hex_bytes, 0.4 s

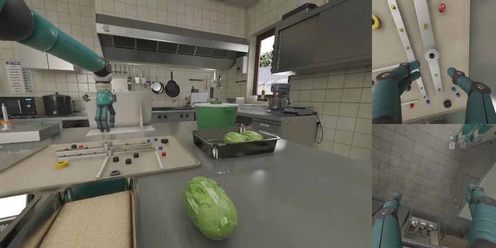R 519 -213 -219, 0 100 0, -71 0 71, 126, tips 0 -75 146, 12 74 147, -12 74 147. L -329 120 632, -2 100 9, -7 -9 99, 54, tips 0 36 146, 12 -35 146, -12 -35 147. Base. Head 45 10. Camera 231, 0 17 98, 100 0 0

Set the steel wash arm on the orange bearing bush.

8008008008008008000008008008008008008008008008008788119957F07F554D923800800800800800800800800800800800800800800
